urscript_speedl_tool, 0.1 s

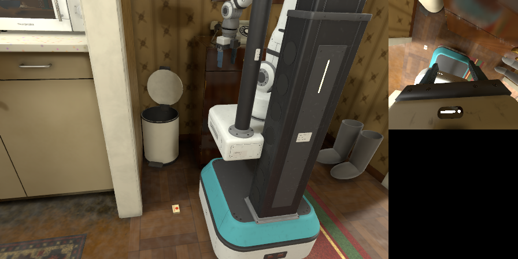R 163 259 1102, 1 100 8, 78 -6 62, 75. Camera 1010, 2 50 87, 100 -4 0

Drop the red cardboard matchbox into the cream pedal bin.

speedl(in_tool([-0.018, -0.138, 0.172, -0.08, -0.44, -0.55]), a=5)
rq_move(81)
